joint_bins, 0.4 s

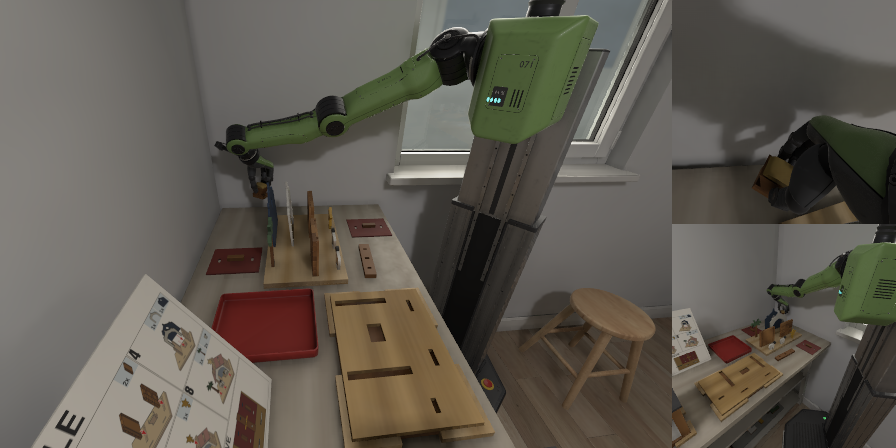R joints 42 45 28 -100 125, 364 -650 109, 2 -5 -100, -96 -29 0, 27, tips 15 25 124, 24 67 125, 6 67 125, -10 41 60. Torso joints 842. Base. Camera 896 224 536, -63 -59 -50, -70 72 4

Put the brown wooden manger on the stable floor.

118 126 152 125 124 33 128 128 128 128 128 128 128 128 128 128 128 128 128 128 128 128
